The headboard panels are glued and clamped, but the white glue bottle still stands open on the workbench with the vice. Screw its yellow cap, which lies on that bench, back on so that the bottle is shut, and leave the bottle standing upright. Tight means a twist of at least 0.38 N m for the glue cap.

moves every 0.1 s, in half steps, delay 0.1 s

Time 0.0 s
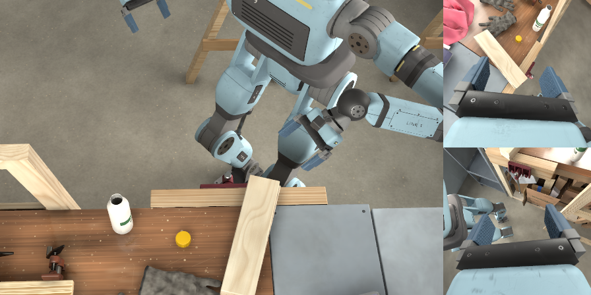C557 R456826566545559434417500444094e416856676 L549818453427559465452492587094e680817468

hold
R499502494 L501508498
R497508485498502499500 L500520497
R494516469496506499500 L501544493503498500500
R491526454493508499500 L502568488506496499500
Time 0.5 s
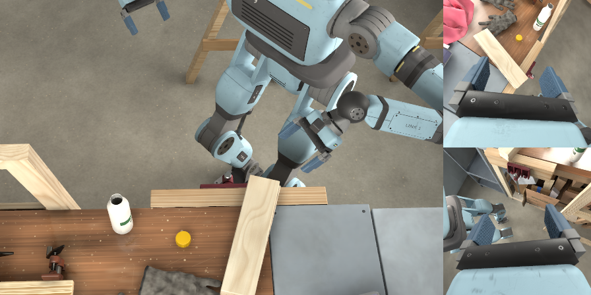C557 R456827563545559433417500445094e416857675 L549822453427559465452492587094e680820469

R488532436491512498500 L503586484514490501500
R485538423490514497500 L501594483524482502500
R483540422490514497500 L493590484534472502500e486536499
R484540425490514497500 L480578484540466501500e464548484
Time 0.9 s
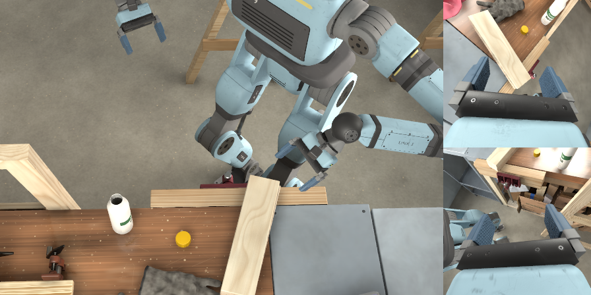C557 R453835549539553425412498452094e418865667 L549841450430563466443479579094e679832471

R485540426488514498500 L467566481546460501500e439582477
R484542425487514497500 L455556479548456501500e412606475
R483542422488514496500 L444548480548452501500e394608476
R483542422488514496500 L435540481550450499500e382596477
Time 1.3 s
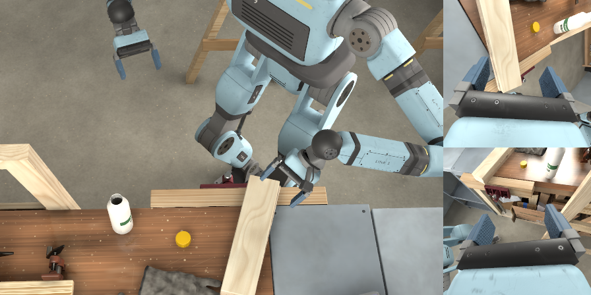C557 R449844532533545417408496462094e423875656 L541855445440574470423456546094e666849467

R482542421488514496500 L433534482548448498500e377580480
R482542421488514496500 L430526485544446497500
R485542421487514497500 L429520483539444496500
R483542419487514497500 L427518482539444496500
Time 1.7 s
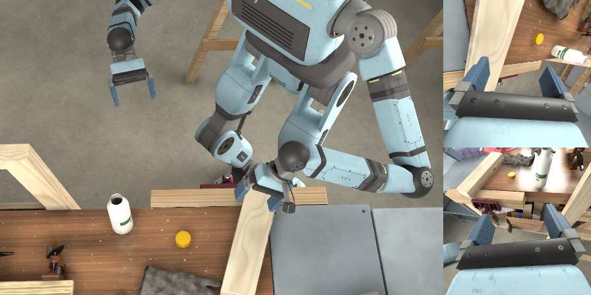C557 R446853514525537411404496471094e430883645 L526862441453585476413450494094e639867463

R482544421488514496500 L427518482538442495500
R482544421488514496500 L427518482535440492500
R482544421487514497500 L429518483532438492500
R483542422487514497500 L429518483529438490500e401494495
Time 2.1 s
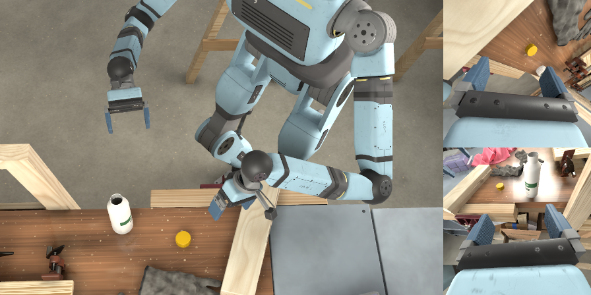C557 R442863496517528405402497481094e438890633 L509866438467593484426464443094e612874462

R483542422488514496500 L429518483526438490500e420468479
R482542421487512494500 L430520482524436489500e425460478
R485542423488512496500 L435526481523436488500e426464486
R488540426490510497500 L441536483519438487500e426480502
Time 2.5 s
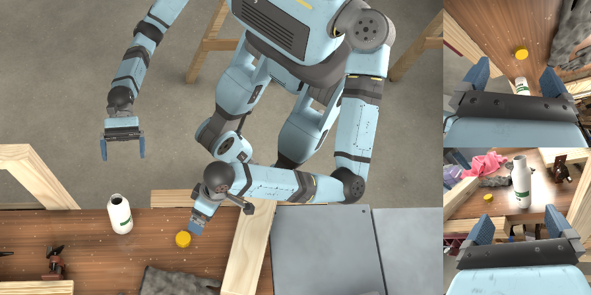C557 R438872479509518402400499491094e446894620 L493871434482598491460484409094e592869459

R493536432493508497500 L450546485516440487500
R495532442496506499500 L459554487513444487500
R497524456497504500500 L469552488509452489500
R498516470 L478538492506466492500
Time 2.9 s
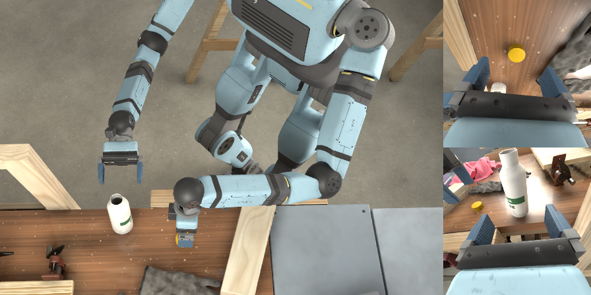C557 R436880465504513401400499496094e450893609 L483881431496600498503498400094e576867462

R499510482498502499500 L488524496504478495500
R500504490 L494514498503488497500
L497506497
R500502500
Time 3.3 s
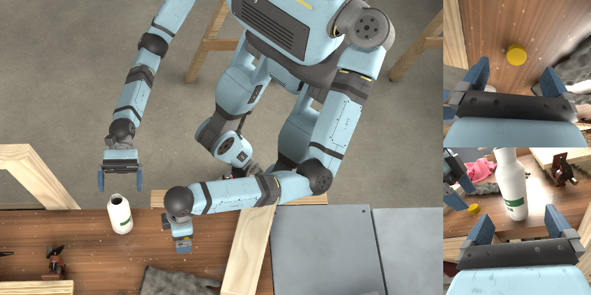C557 R436882461503512401400500497094e451892605 L480886430500600500518500402094e570867464

R500502500
hold
hold
R502502488 L502506501500498500470
R503504474500500500490 L503514503
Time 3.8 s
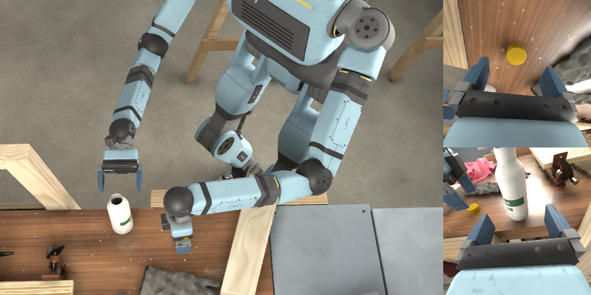C557 R436882461503512401400500497094e451892605 L480886430500600500518500402094e570867464

R505506455 L505522504
R505508443 L505530504
R506508438 L503534503
R504508441 L503534503
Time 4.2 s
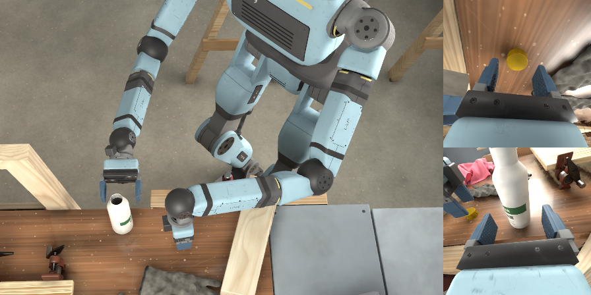C557 R437883452503512401400500496084e451888596 L481891431500600500518500402064e572869465

R503504448 L502528501
R500502459 L500522500
R501502473 L500514500
R500502484 L500510500
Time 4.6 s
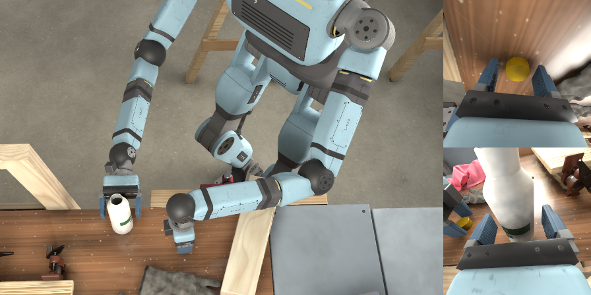C557 R438884440504512401400500496084e450880586 L481897431500600500518500402064e572871467

hold
hold
R500498500500500500460 L500500500500500500460
R500498500500500500460 L500500500500500500460
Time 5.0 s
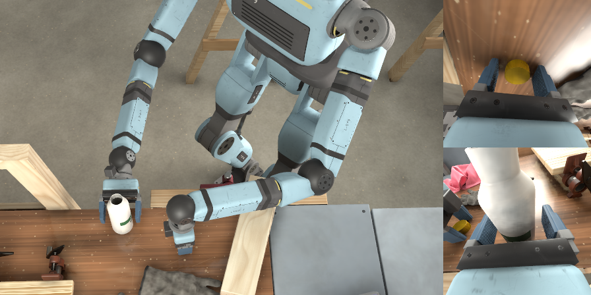C557 R438885438503512401400500497084e450879583 L481899431500600500518500402064e573871467

R500500500500500500460 L500500500500500500460
R500500500500500500460 L500500500500500500460
R500502500500500500490
R500500500500500500490
R500500500500500500490
hold
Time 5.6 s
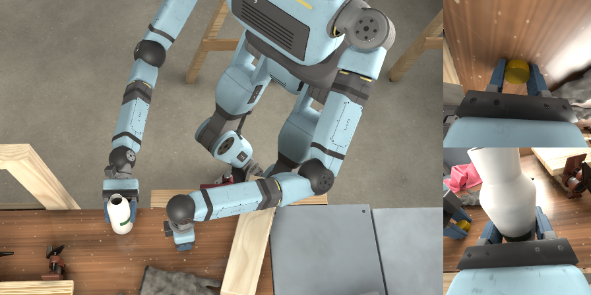C557 R438884438503512401400500497056e450879583 L481899431500600500518500402041e573871467

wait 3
L500486500500492500500
L500470500500480500500
L493452502500462500500
L481436505500444500500
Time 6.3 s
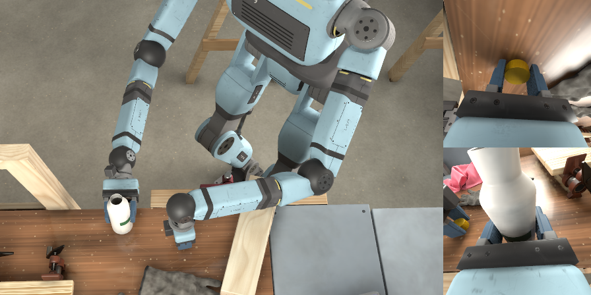C557 R438884438503512401400500497056e450879583 L481895431500600500526500403041e572871467

L467428509500432500500
L458428510498422499500
L454432512498418499500
L452430512500418500500
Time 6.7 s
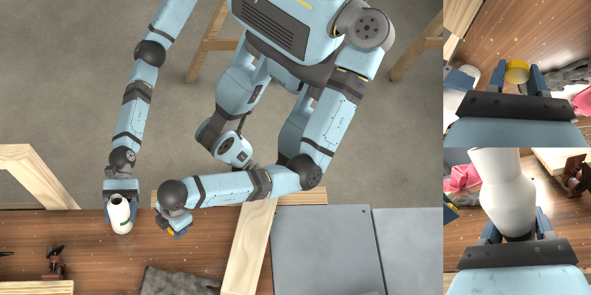C557 R438884438503512401400500497056e450879583 L475880433500600500569500428040e562868469

L452430512500418500500e448452501
L452432512500418500500e461438484
L453434511500418500500e464434484
L450436514502416501500e457438496
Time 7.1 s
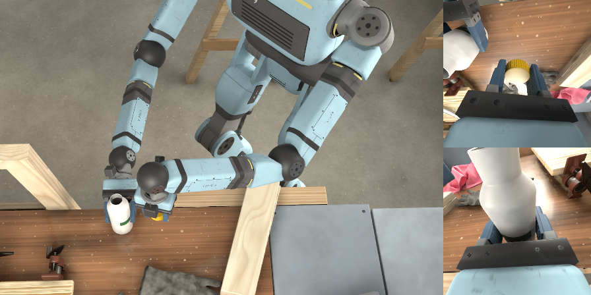C557 R438884438503512401400500497056e450879583 L464865435501600500599499483040e550857470

L442448515500416503500e446448516
L436466515499416502500e438454529
L432484517500418500500
L432496517500422500500
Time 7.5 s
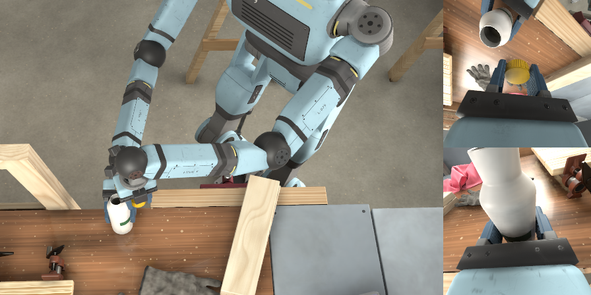C557 R438884438503512401400500497056e450879583 L452854439500600500589500546040e538845473

L445500514497438500500
L460502511497456500500
L478502505499474502500
L489500501500488500500
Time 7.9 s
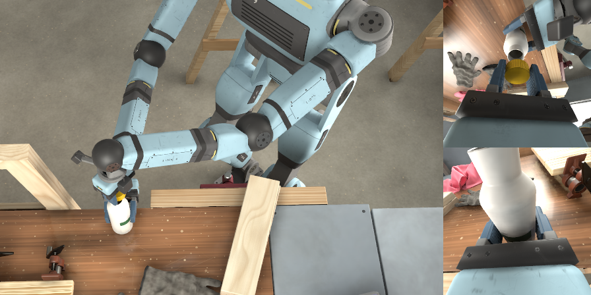C557 R438884438503512401400500497056e450879583 L439853442501600500557500582040e527836481

L497500500500496500500
hold
hold
hold
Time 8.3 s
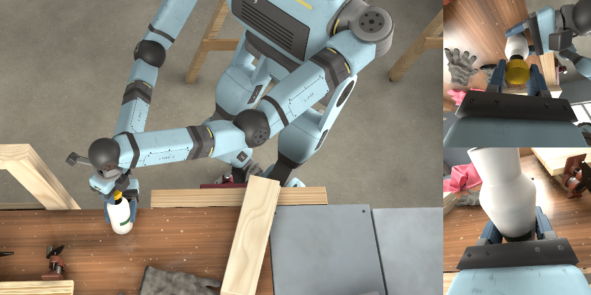C557 R438884438503512401400500497056e450879583 L438853443500600500553500585040e526835482

hold
L500510500
L501518498
L503528497
L503532497
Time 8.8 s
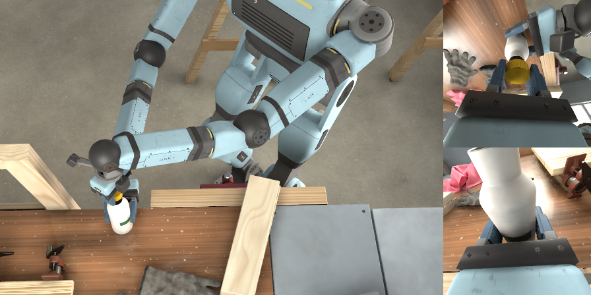C557 R438884438503512401400500497056e450879583 L438855442500600500553500585040e526836482

L501532498
L500530500
L500524500
L500514500500504500500
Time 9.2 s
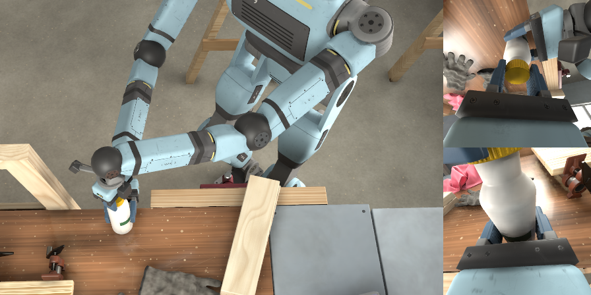C557 R438884438503512401400500497056e450879583 L439862442500600500553500585040e527839482

L500506500500524500500
L498504499502548501500
L498506499502576501500
L498506499502596501500
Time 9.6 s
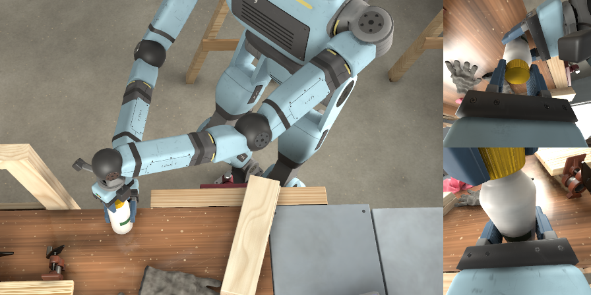C557 R438884438503512401400500497056e450879583 L439864442501600500567500574040e527839482

L498506499500604500500e511492483
L500506500500606500500
L500506500502606501500
L500506500501606498500
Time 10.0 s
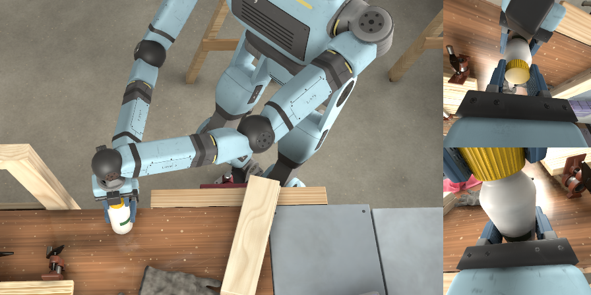C557 R438884438503512401400500497056e450879583 L438864442500600499600500507040e529838479

L499506502501606498500
L499506502501606498500
L500506500501606498500
L500506500501606498500
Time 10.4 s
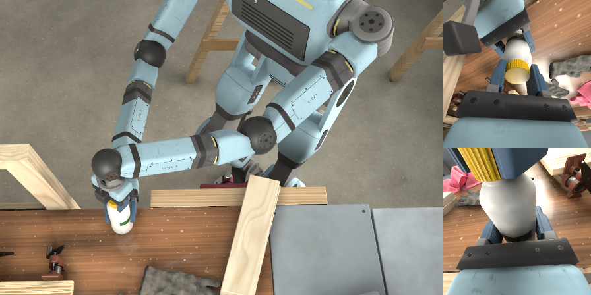C557 R438884438503512401400500497056e450879583 L438864442500600500574500433040e530836477

L500506500500606500500
L500506500498606499500
L500506500498606499500
L500506500498606499500
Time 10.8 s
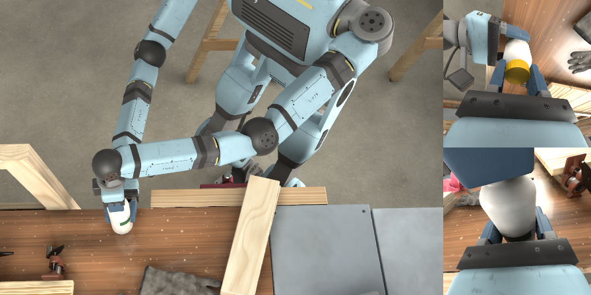C557 R438884438503512401400500497056e450879583 L438864442499600500503500400040e531835476

L500506500498606499500e506488489
L500506500498606499500
L500506500498606499500
L500506500498606499500
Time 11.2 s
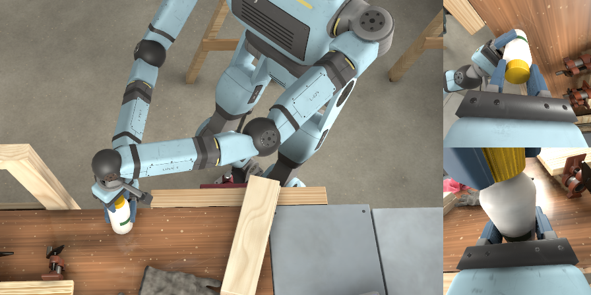C557 R438884438503512401400500497056e450878583 L438864442500600500430500428040e532832474

L501506498498606499500
L501506498497604500500
L501506498499590502500
L500506500497576500500
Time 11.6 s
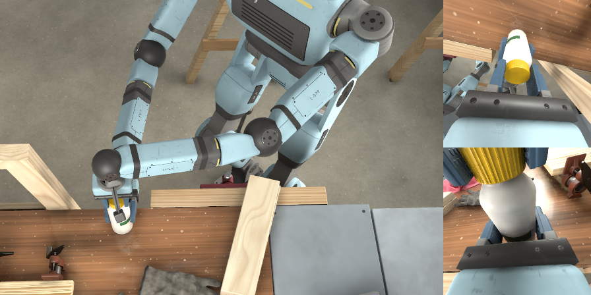C557 R438884438503512401400500497056e450878583 L438864442500600501400500500040e533831472

L498506499497562500500
L498506499500552500500
L500506500500544500500
L500506500499536502500
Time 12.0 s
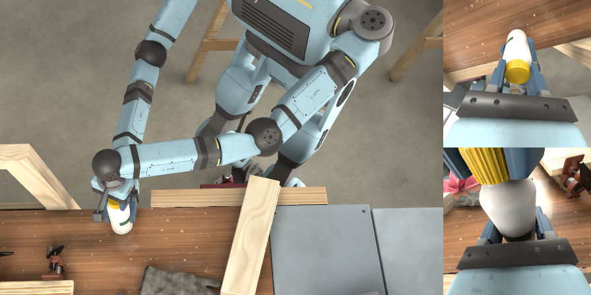C557 R438884438502512401400499498056e451879583 L438864442500600501411500545040e533830472

L500506500500524500500
L500506500500512500500
R503502503
hold
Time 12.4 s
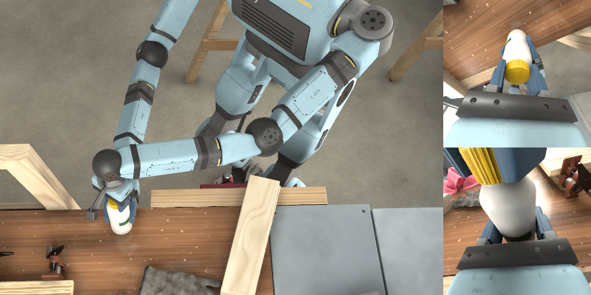C557 R438884438500511401400499500056e452879583 L438864442500600500417500556040e533830471

R503502503503492497538 L500506500500508500517
hold
hold
hold
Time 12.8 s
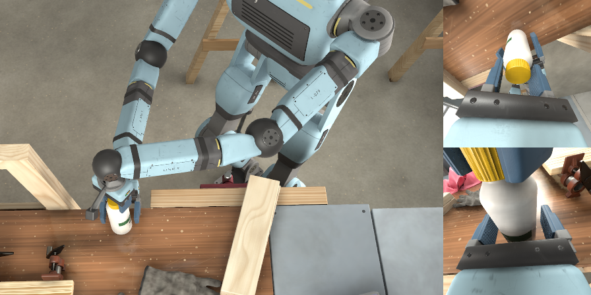C557 R438885438502512401400500498091e451879583 L438865442500600500418500558057e533830471

R502496504500498500500 L500498503500504500500
R501496511502498501500 L500488503
R501496521504498501500 L502474501
R499494540507500501500 L503456503499500502500
